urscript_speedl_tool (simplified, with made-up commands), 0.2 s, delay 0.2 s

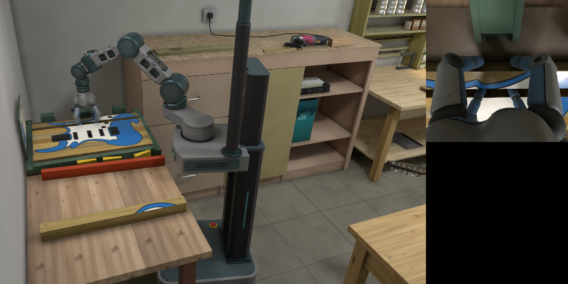R -572 899 1748, 1 100 -1, 92 -1 -38, 80, tips 0 -49 157, 49 0 157, 0 50 157, -50 0 157. Base. Camera 1770, 3 49 87, 100 -6 0

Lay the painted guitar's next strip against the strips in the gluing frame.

speedl(in_tool([-0.016, 0.015, -0.027, -0.41, -0.39, 0.00]), a=5)
rq_move(128)
set_thumb([0.000, 0.000, 0.000])
set_index([0.000, 0.000, 0.000])
set_middle([0.000, 0.000, 0.000])
set_ring([0.000, 0.000, 0.000])
set_base([0.000, 0.000, 0.00])
